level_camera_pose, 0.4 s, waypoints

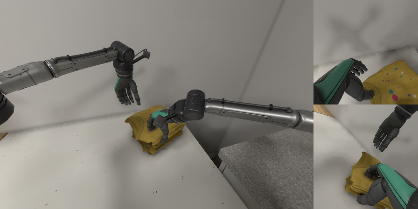R 3 350 336, -10 99 1, -62 -8 78, 63, tips 15 8 125, 21 86 126, 4 86 126, -13 86 122, -28 88 109. L -100 278 465, 32 93 -19, 59 -35 -73, 59, tips 15 -10 125, 21 -84 126, 4 -84 126, -12 -85 122, -27 -87 109. Base. Head -2 22. Camera 1270, 0 53 85, 100 -1 0
R501587334490599501438492578063t500500500i500500500m500500500r500500500l500500500 L475569366532593481559465427059t500500500i500500500m500500500r500500500l500500500 B500500500 E500500

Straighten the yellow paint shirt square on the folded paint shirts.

R500588335493600498438498579060t500502500m500499500r500494500l500494500 Lr500499500
